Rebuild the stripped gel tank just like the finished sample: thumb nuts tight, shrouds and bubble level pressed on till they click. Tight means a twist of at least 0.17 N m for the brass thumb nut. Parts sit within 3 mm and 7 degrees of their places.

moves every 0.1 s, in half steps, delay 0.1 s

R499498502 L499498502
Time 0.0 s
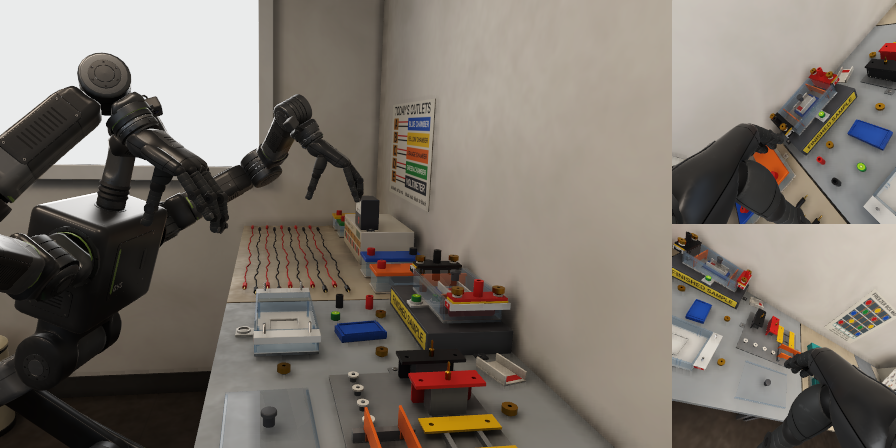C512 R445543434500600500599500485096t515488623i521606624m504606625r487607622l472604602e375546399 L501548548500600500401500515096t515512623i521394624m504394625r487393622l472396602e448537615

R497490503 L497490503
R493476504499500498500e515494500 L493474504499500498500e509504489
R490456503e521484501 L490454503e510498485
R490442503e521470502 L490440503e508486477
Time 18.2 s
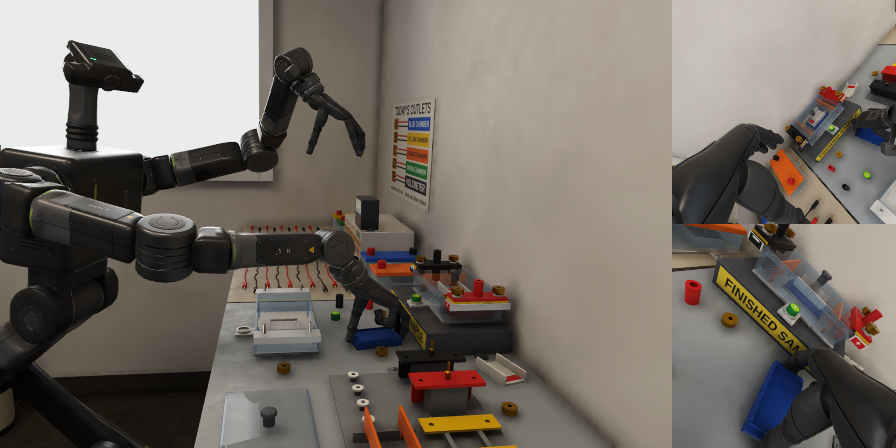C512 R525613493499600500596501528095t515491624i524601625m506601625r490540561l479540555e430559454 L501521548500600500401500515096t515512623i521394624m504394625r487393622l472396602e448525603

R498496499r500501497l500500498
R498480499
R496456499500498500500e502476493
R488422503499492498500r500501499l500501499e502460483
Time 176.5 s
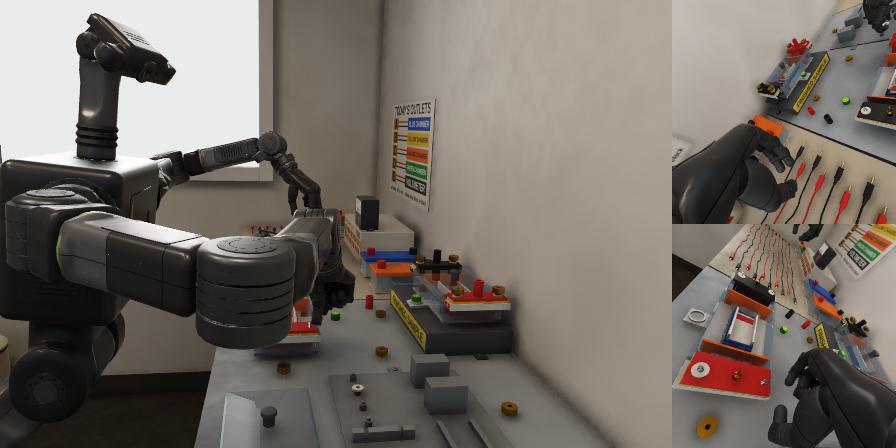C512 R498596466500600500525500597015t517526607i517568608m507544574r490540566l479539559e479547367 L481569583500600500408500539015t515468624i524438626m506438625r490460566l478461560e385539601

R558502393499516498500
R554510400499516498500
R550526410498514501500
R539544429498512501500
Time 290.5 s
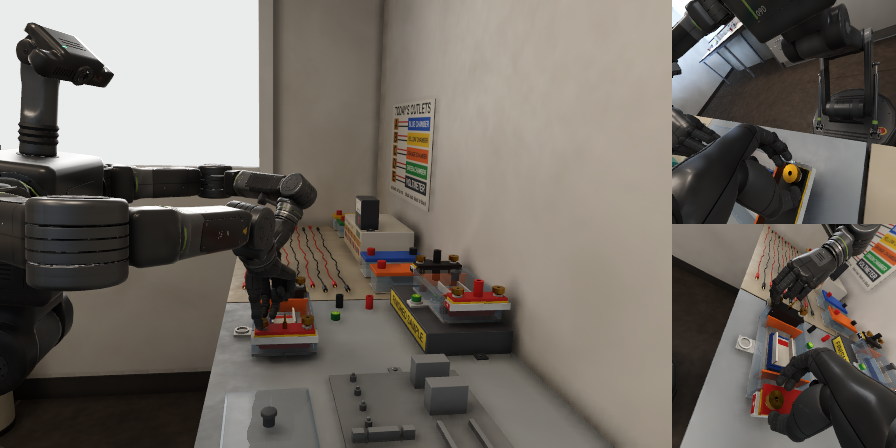C512 R470594470500600500525500597033t514522625i523570625m507571625r490540566l478539560e434538376 L462594531500600500558500581033t515477624i524429625m506429625r490460565l478461559e418546595

R554460506 L536462505500480500500e506478492
R579470509 L556472508500470500500
R586488512 L569482508500464500500
R577504510e530506542 L569488508500464500500
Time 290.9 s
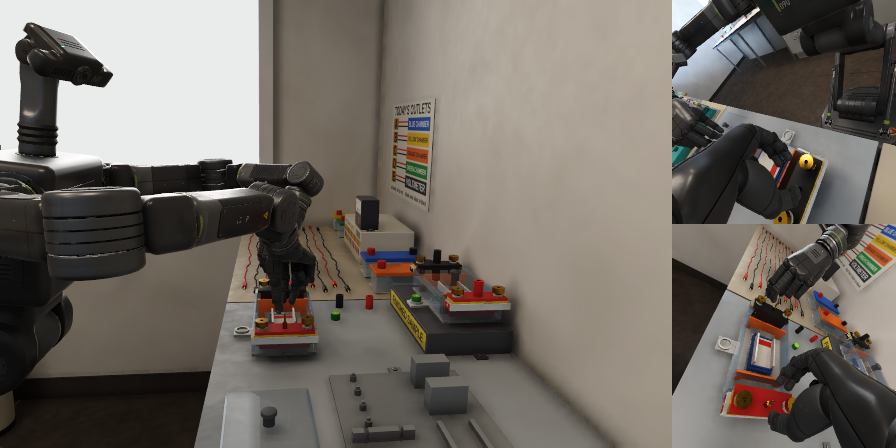C512 R481587471500600500525500597033t514522625i523570625m507571625r490540566l478539560e437536379 L470588532500600500545500589033t515477624i524429625m506429625r490460565l478461559e420542593

R549520505 L560498506500466500500
R523524502 L549508505499472498500
R504520501 L530520504499482498500
R500508500 L515526502499490498500
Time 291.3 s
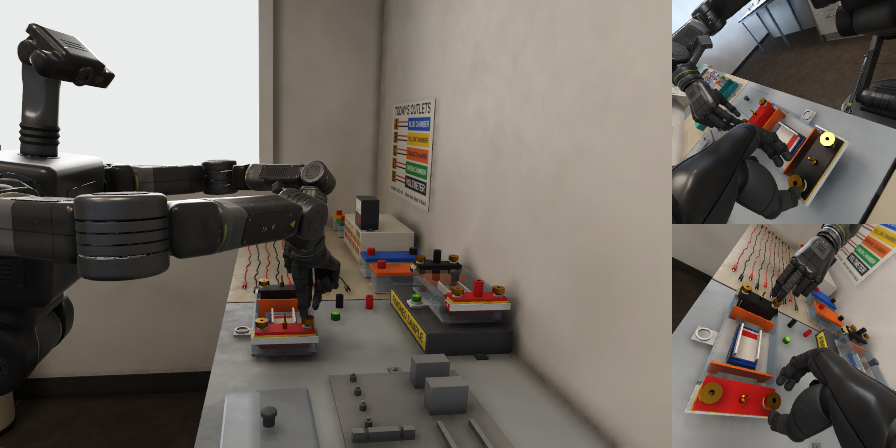C512 R490591472499600500525500597033t514522625i523570625m507571625r490540566l478539560e441538385 L482588533500600500526500597033t515477624i524429625m506429625r490460565l478461559e423543590

L504520501
hold
hold
hold
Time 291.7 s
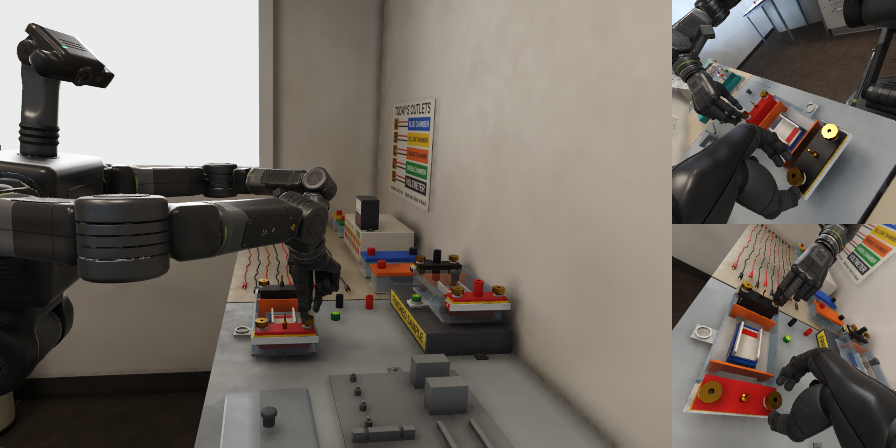C512 R490592472500600500525500597033t514522625i523570625m507571625r490540566l478539560e441538385 L483592533500600500523500597033t515477624i524429625m506429625r490460565l478461559e423545589

Rt501505499i500498500m500497500 L496500501t500498500i500503500m500503500
R498500499500494500500t501507499i500493500m500492500 L496500501500494500500t500492500i500508500m500508500e497494503
R498500501499460498500t501506500i500490500m500490500e513542517 L496500501500462500500t500495499i500503499m500502499e476490527
R498498501499422498500t500504500i500496500m500495500e527564545 L496498501502424499500t500501500i500501500m500501500
R496500501500398500500t500503500i500496500m500496500 L497500503500402500500t500498500i500504500m500504500
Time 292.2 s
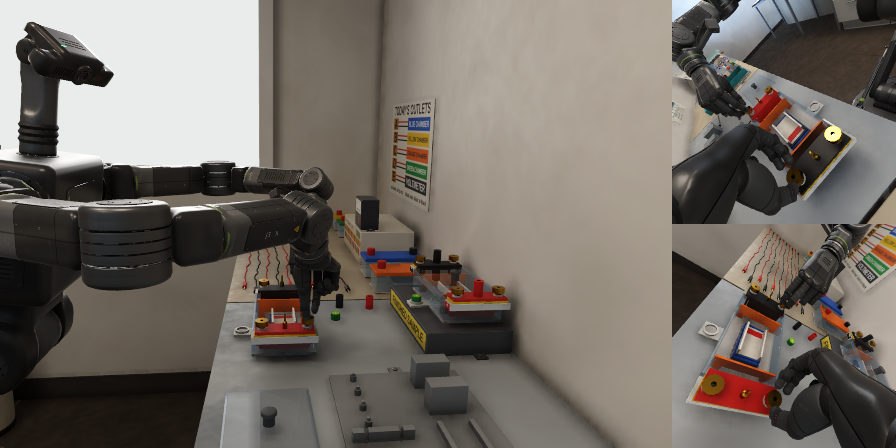C512 R490592472500600500510500599019t515528624i524563625m507563625r490540566l478539559e442540386 L483592533500600501509499600023t516472624i524434625m506434625r490460565l478461559e421544591

R499498502500394500500t500504500 L498496501499398498500i500503501m500504501e446462552
R499498502500396500500 L496496499498402499500i500505500m500505500
R498496501500404500500t501508498i500496499m499495498r500500499 L495494497498408499500t499496500i500503500m500503500
R498496499500412500500t500501500i500499500m500499500r500501500 L495496497498414501500i500503500e480452510
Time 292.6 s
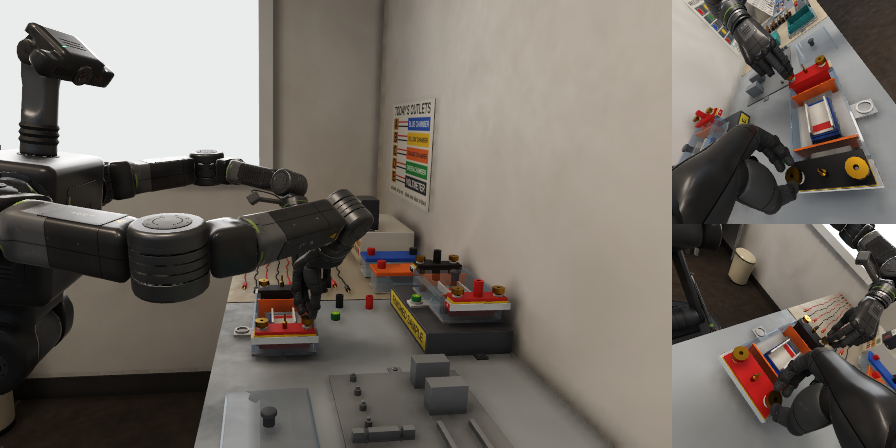C512 R490592472500600500445500584013t515532624i524561625m507561625r490540566l478539560e449548401 L483592534500600501446499584018t516470624i524438626m506438625r490460565l478461559e411537601

R498498499500428500500t500507498i500497499m500497499 L499496498500418500500t500495499i499503499m500503499
R499498498500456500500t501514495i499494498m500494497r500501498l501501498 L499498498500420500500t503475490i498514495m499513494r500499498l501500498e501478496
Rt499498501i500501501m500502501r500500501l501500500 L499498496500420500500t501500500i500501500m500501500r500500501l501500500e511516495
Ri500503501 L499498496500412500500t501489496i499505498m500505498r500500499l501500499e524532487
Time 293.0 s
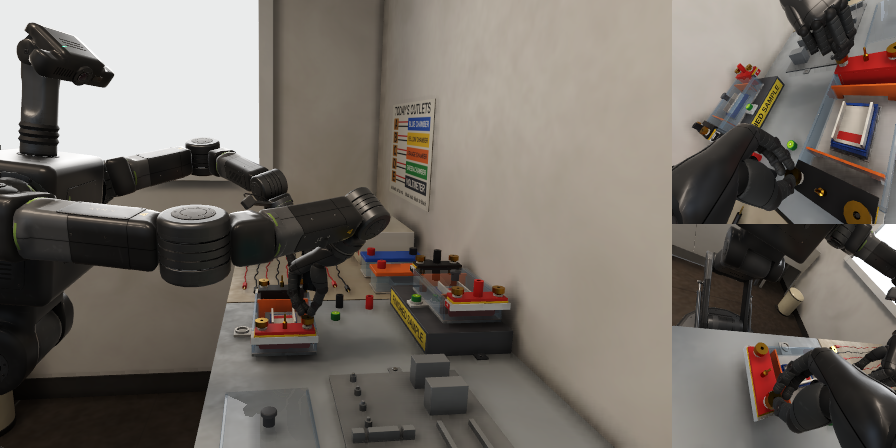C512 R490592472500600501416499555000t516543621i523556624m506555623r490541565l479539559e453548415 L482592534500600501411499545000t516457620i523446623m506446622r490460565l479460559e409530602

Rt499490503m500505502r500499501l500500501 L499496498500400500500t499511504i501494502m501493503r500500502l500500501
R498498499 L499496498499388498500
L501496498501382498500m500495502
L499498496502380499500e572488414
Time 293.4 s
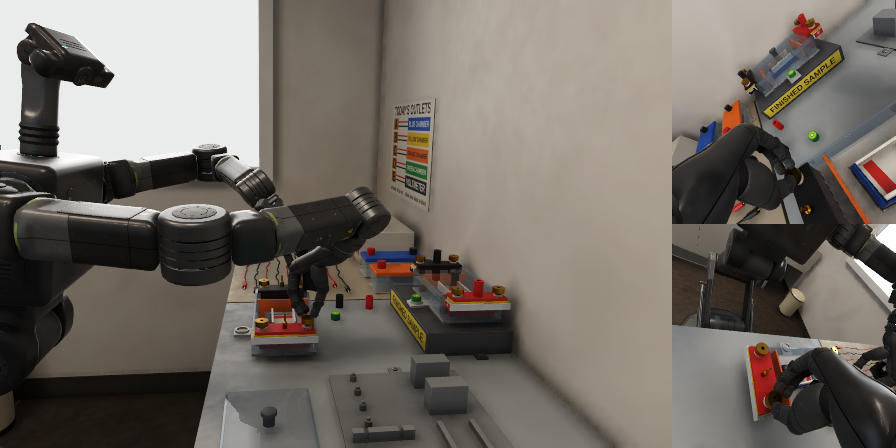C512 R490592472500600500416500555011t515533624i523560625m506560625r490540566l479539559e453547416 L482592534500600499402500480009t515465624i524441625m507441625r491460566l479460559e415533597

L499498498502378499500e569482404
R498500499 L499500498502390499500
R498506499 L498506499502430501500
R498512501499514498500e496502486 L496512499501486502500
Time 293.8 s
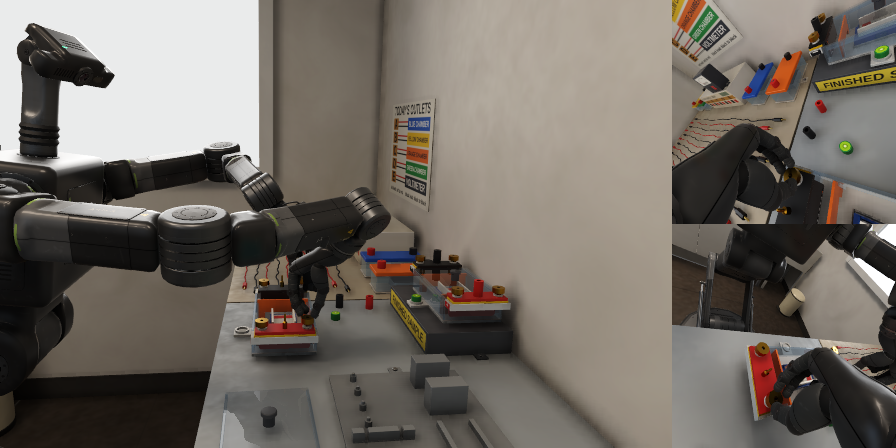C512 R490592472500600501416500555011t515533624i523560625m506560625r490540566l479539559e453548416 L483592533501600500442501419012t515467624i524440625m506440625r491460566l479460559e427531581

R498508501499556498500e489504443 L497510503501550502500
R498508499498598501500e473508400 L497508503499596502500
R499506498501620502500m500502502e462508382 L496506501501620502500m500498502
R499506498500624500500m500503502 L498504501501626502500
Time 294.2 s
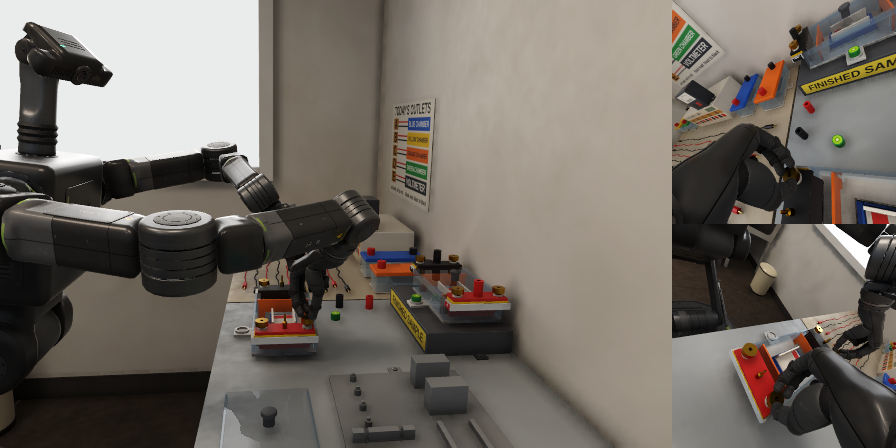C512 R490593472500600500445500584011t515533624i523560625m506559624r490540566l479539559e451548406 L483593533500600500418500443010t515467624i524440625m506443623r491460566l479460559e425532585

R499506498500618500500i501501501m500503503 L498504501500620500500m501494503
R498506499500612500500e461476424 L498504501498614501500m501494504
R498506499502602501500m500504503 L498504501498604501500m501493504
R498506499502594501500 L498506501498596501500i499500500m501492504
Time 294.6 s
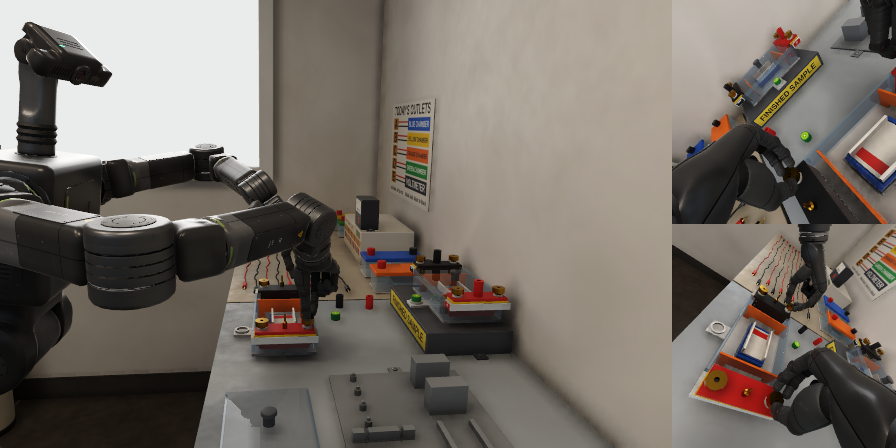C512 R490593472501600499518500598011t515533624i524561626m506558624r490540566l479539559e443546388 L482593534500600501401500516010t515467624i524440625m506444623r491460566l479460559e413534599

R499508498501590502500i499499499m500505503 L500506500498590501500m501491504
R497508497500586500500m500505503 L500506500498586501500m501490505
R497508497500586500500m500506503 L502504499498586501500m501489505
R499508496501586502500 L502506499500588500500m501488505
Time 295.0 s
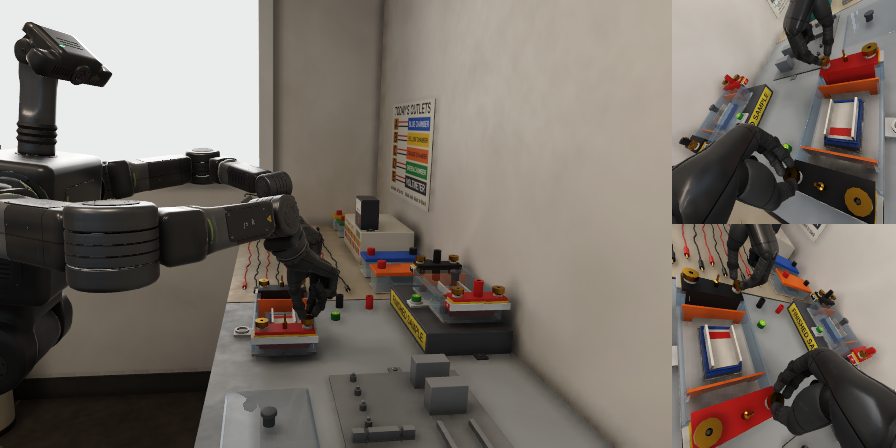C512 R490593473501600500569499572011t515533624i523560625m506559625r490540566l479539559e440540383 L482593534500600501426499568011t515467624i523439625m506444623r491460566l479460559e409537603

R499508498499594502500 L501506498500596500500m501488505
R499510498499602502500 L501506498498602501500i501500500m501487505
R500510500499614502500 L501506498498612501500m501486505
R499510498501622502500e543498598 L503506497498620501500
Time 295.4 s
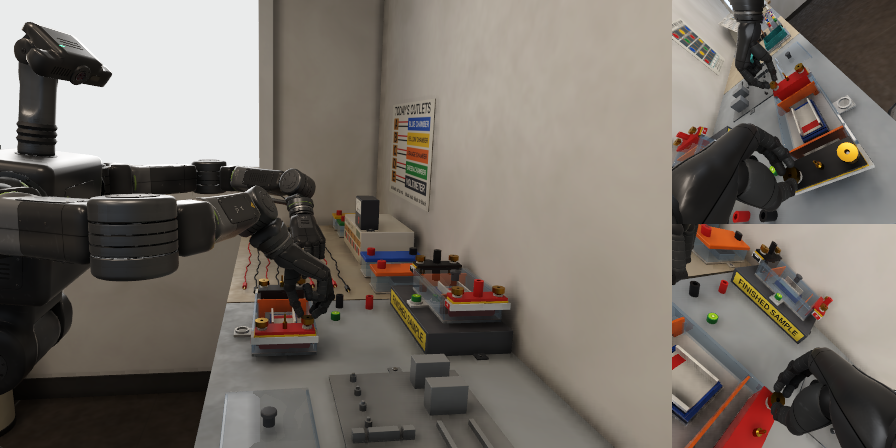C512 R490593473500600501598499518012t515533624i523560625m506561625r490540566l479539559e444539389 L482593534500600501480499598011t515467624i524439625m506443624r491460566l479460559e414544599

R499508498499626502500e542500609 L503506495498628501500m500486506
R497510497499626502500e535494613 L502506493499628502500m500486506
R497504497499598502500e522484589 L500502494501598502500m500485506
R495498497498554501500m501504503e509476549 L498496492500554500500
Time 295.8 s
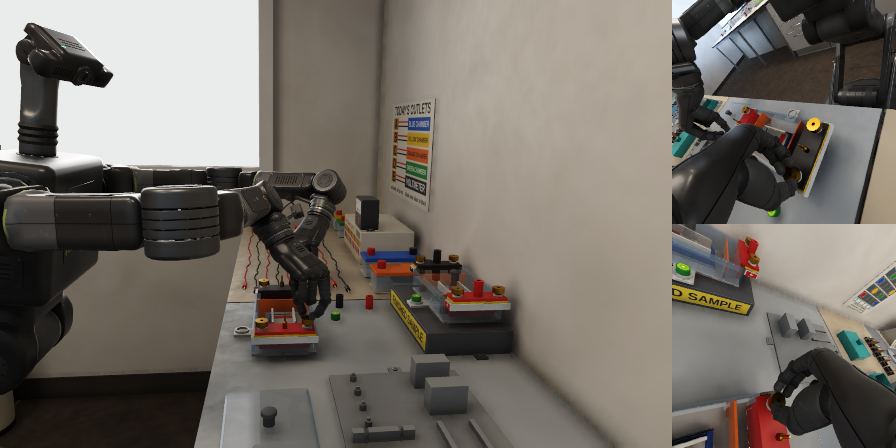C512 R490593473500600501581500441012t515533624i523560625m506561625r490540566l479539559e451538408 L483593534500600500557500582011t515467624i524439626m506442624r491460566l479460559e428546582

R495496497498488501500e495464495 L496494495500490500500m501485505
R495496495500430500500 L495496497500432500500m501486504
R495496497500390500500 L496494501501392498500m500504498e438500600
R495498497500376500500m500498498 L496496501499376498500m499511496
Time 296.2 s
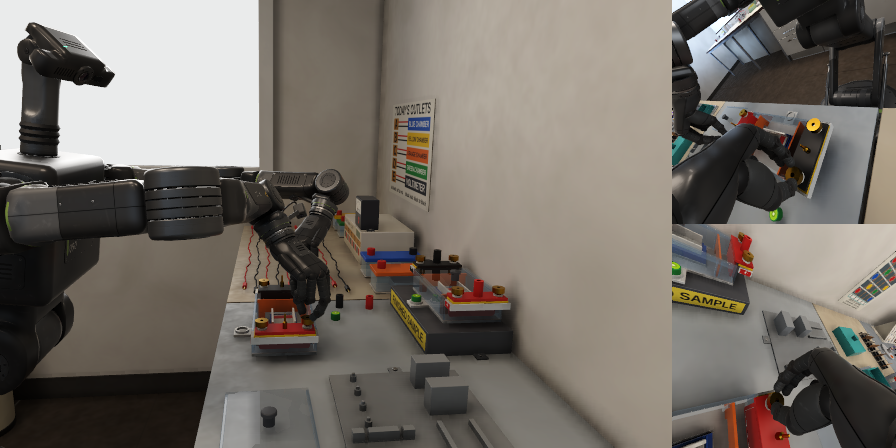C512 R490592473500600500584500445013t515533624i523560625m507564628r490540566l479539559e451533410 L483593534500600501554500584019t515467624i524439626m507427630r491460566l479460559e429546580

R498498499500374500500m499496497 L498496499499374498500m499512496e422486594
R497498497502376499500 L499494498498376499500e427464576
R499498496502386499500 L499494496498386499500e440432554
R499498496502400499500 L498498499498400499500
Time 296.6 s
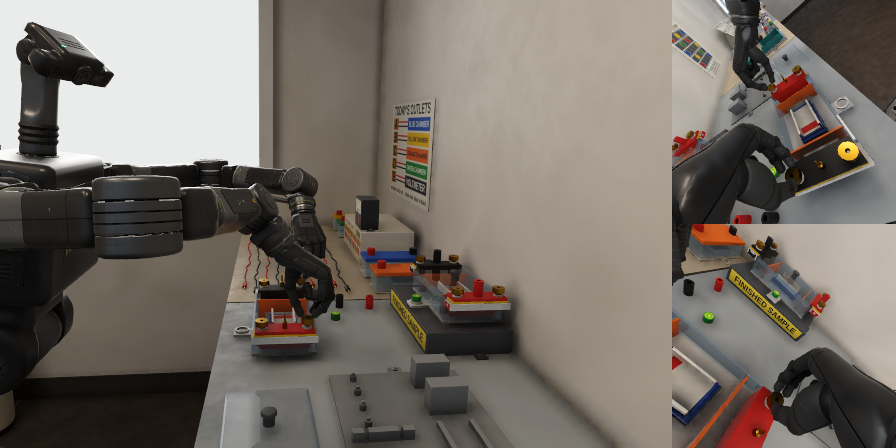C512 R490592472499600500594501533012t515533624i523560625m506561625r490540566l479539559e444534391 L483592534499600502466498594013t515467624i524439626m506439625r491460566l479460559e415543598

R501496498501412498500 L498498499499412498500
R502498499502418499500 L498498501499418498500e488452501
R500498500502422499500 L499498498498420499500e499450490
R500498500502420499500 L498498499498420499500
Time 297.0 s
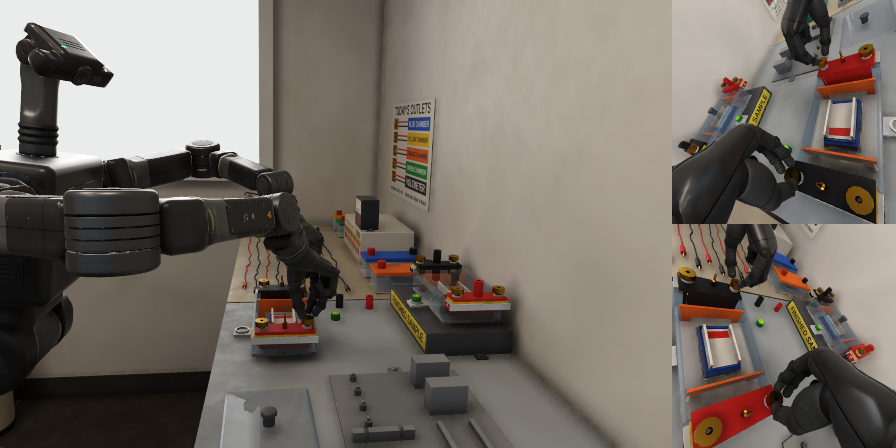C512 R490592472499600500561501579012t515533624i523560625m506561625r490540566l479539559e440536383 L482592534500600501420499560013t515467624i524439626m506439625r491460566l479460559e409531602

R499498498501418498500e513526517 L498498499500418500500e518466474
R500498500500410500500 L499496498500410500500
R498498501500404500500 L501496498499404498500
R498500501500394500500e538528572 L499500498499394498500e555484437
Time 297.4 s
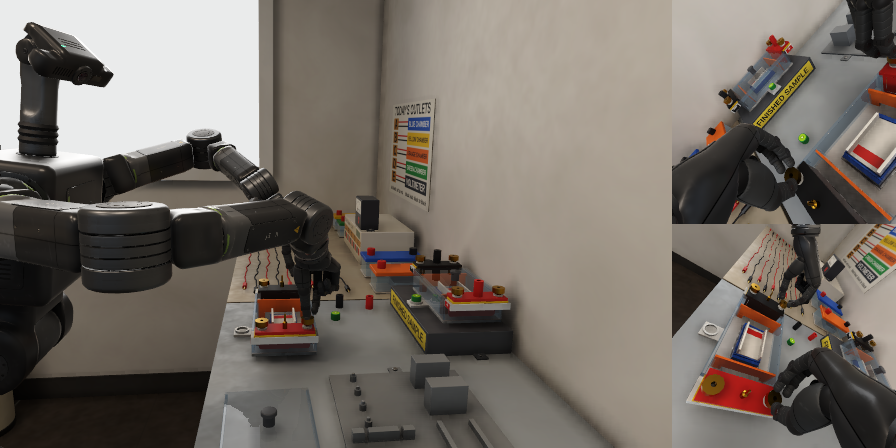C512 R490592472500600500509500600012t515533624i523560625m506561625r490540566l479539559e442541386 L482592533499600500400499508013t515467624i524439626m506439625r491460566l479460559e411524598

R498500501501384498500 L500498500500382500500
R499498502501376498500 L500498500500374500500
R499500502500374500500e541500634 L499498498500376500500e566498401
R499496502498406501500 L497498497502406501500
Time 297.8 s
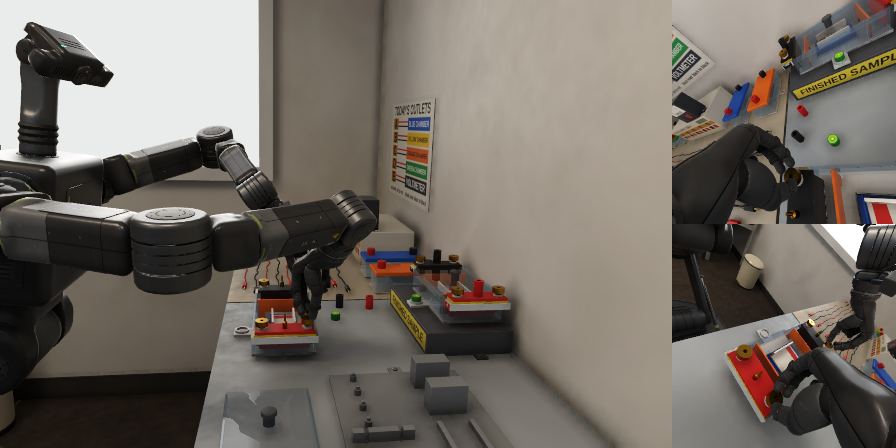C512 R490592472500600501438499578012t515533624i523560625m506561625r490540566l479539559e450546402 L483592533500600499423500436013t515467624i524439626m506439625r491460566l479460559e422522585

R496494501498450501500 L496496499502450501500
hold
R496498499 L496498499
hold
